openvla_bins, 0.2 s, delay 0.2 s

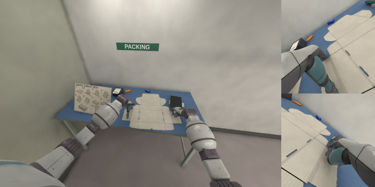R 355 239 957, 0 73 68, 0 -68 73, 0, tips 45 96 117, 41 139 148, 7 50 80. L -122 193 977, -1 87 50, -8 49 -87, 119, tips 21 14 152, 30 -130 154, 7 -139 153. Base. Head 17 36. Camera 1551, 0 -81 -58

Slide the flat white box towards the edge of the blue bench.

125 138 115 128 131 131 0 128 128 128 128 128 129 128 128 128 126 135 118 128 131 130 239 128 128 128 128 128 128 128 129 128 128 128 128 128 128
